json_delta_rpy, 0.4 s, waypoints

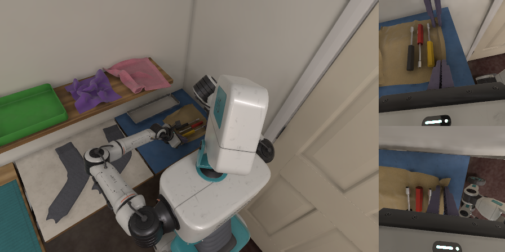R 401 -354 14, 0 8 -100, -100 4 1, 11. L 406 -185 18, -2 -68 -74, -100 4 -1, 2. Base. Camera -114 309 1020, 45 -44 -77, -58 -80 12

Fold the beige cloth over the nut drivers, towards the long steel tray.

{"right": {"position": {"x": 3.0, "y": -0.3, "z": 3.5}, "rotation": {"roll": 0.2, "pitch": 0.0, "yaw": 0.1}, "grip": 0.04}, "left": {"position": {"x": 3.6, "y": 0.5, "z": 2.6}, "rotation": {"roll": 0.5, "pitch": 0.1, "yaw": 0.1}, "grip": 0.00}, "base": {"forward": 0.0, "left": 0.1, "turn_left": 0.0}}
